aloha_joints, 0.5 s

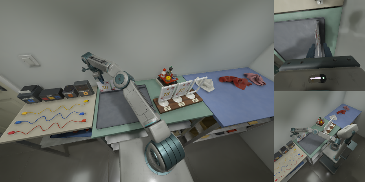R joints -17 70 56 35 -58 96 135, 665 329 160, 0 -18 -98, 100 1 0, 28. Torso joints 554. Base. Camera 2 137 714, 66 -12 -74, -17 -98 0
[-0.303, 1.222, 0.972, 0.608, -1.016, 1.677, 2.350, 0.26, 0.554, 0.000, 0.000, 0.000]

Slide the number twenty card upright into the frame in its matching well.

[-0.306, 1.223, 0.971, 0.602, -1.016, 1.678, 2.347, 0.00, 0.554, 0.000, 0.000, 0.000]
